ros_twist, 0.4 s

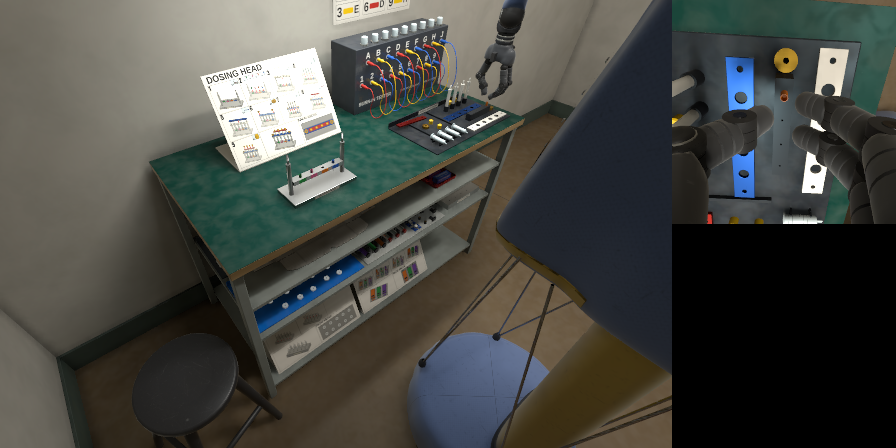R 657 -585 893, 0 0 -100, -100 0 0, 16, tips 0 -20 177, 15 18 178, -15 19 178. Base. Camera -54 722 1474, 58 -45 -68, -62 -79 -1

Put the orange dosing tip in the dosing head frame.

twist: {linear: {x: 0.001, y: 0.001, z: -0.035}, angular: {x: 0.00, y: 0.00, z: 0.00}}
gripper: {position: 0.016}
thumb: {thumb_x: 0.000, thumb_y: 0.000, thumb_z: 0.000}
index: {index_x: 0.000, index_y: 0.000, index_z: 0.000}
middle: {middle_x: 0.000, middle_y: 0.000, middle_z: 0.000}
cmd_vel: {linear: {x: 0.000, y: 0.000}, angular: {z: 0.000}}
